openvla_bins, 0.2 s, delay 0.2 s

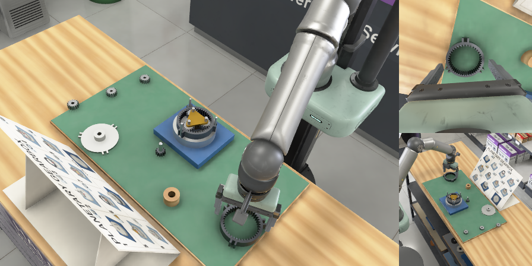R 100 192 910, -8 64 76, -94 -29 15, 110. Camera 866, 8 -64 -76

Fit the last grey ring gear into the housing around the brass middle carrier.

128 133 133 128 128 128 254
